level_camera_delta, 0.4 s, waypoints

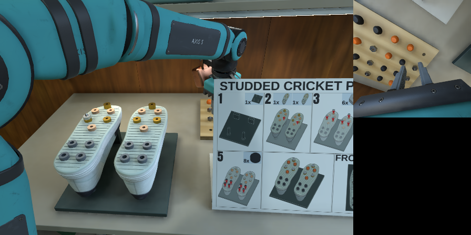R 123 395 636, -1 99 13, -80 7 -59, 31. Base. Camera 478, -3 55 83, 100 5 0

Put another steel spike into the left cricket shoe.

R627527523485465497501 B500500500
